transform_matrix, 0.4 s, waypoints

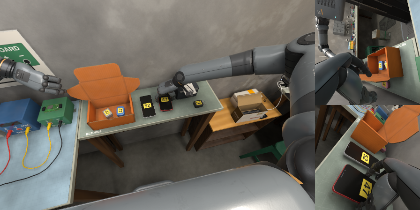R 558 -143 22, 8 -2 -100, 22 97 0, 41, tips 15 7 124, 27 84 125, 6 44 67, -13 41 59. L 579 308 201, 45 -43 -78, 69 72 0, 21, tips 17 -20 123, 26 -72 125, 6 -44 75, -13 -40 67. Base. Head -12 55. Camera 121 -15 619, 56 -11 -82, -20 -98 0
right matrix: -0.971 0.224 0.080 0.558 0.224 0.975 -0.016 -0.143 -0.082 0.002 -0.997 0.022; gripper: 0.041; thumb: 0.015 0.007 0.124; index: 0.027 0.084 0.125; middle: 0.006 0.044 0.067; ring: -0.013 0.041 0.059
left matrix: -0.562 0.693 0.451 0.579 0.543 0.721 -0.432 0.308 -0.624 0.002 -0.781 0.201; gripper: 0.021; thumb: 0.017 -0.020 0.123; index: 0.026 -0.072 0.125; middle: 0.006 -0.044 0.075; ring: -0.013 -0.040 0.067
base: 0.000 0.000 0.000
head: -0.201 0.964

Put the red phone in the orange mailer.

right matrix: -0.943 0.320 0.086 0.549 0.318 0.947 -0.034 -0.127 -0.093 -0.005 -0.996 0.056; gripper: 0.026; thumb: 0.020 0.032 0.122; index: 0.025 0.060 0.122; middle: 0.006 0.045 0.063; ring: -0.013 0.041 0.058
left matrix: -0.562 0.693 0.451 0.578 0.542 0.721 -0.432 0.308 -0.624 0.002 -0.781 0.201; thumb: 0.017 -0.021 0.123; middle: 0.006 -0.044 0.074; ring: -0.013 -0.040 0.066
head: -0.199 0.963
